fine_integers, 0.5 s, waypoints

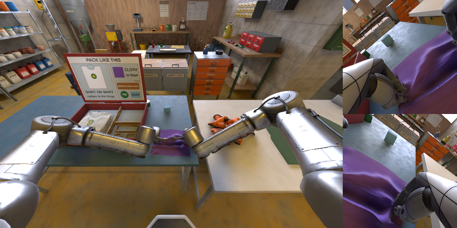R 565 -96 16, -2 1 -100, 99 -14 -2, 0, tips 17 44 134, 23 59 135, 6 55 135, -11 52 132. L 576 91 17, 0 1 -100, -100 9 0, 0, tips 17 -41 135, 25 -54 136, 9 -52 136, -11 -51 131. Base. Head 0 42. Camera 137 0 651, 74 0 -67, 0 -100 0
56510,-9566,1595,-23646,-20455,138,0,1749,4397,13380,2325,5858,13487,557,5530,13496,-1130,5161,13156,57603,9122,1667,-21195,23171,91,0,1687,-4106,13530,2524,-5350,13553,867,-5178,13560,-1147,-5131,13117,0,0,0,-16,7329

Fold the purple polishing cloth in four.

56556,-9651,3782,-23297,-20780,263,0,2210,8041,11380,2112,3859,12506,552,4461,12929,-1131,5232,13154,57462,9153,3818,-21374,23050,147,0,2254,-8419,11262,1909,-3170,12439,472,-3923,12885,-1148,-5133,13120,-1,14,-1,-25,7332
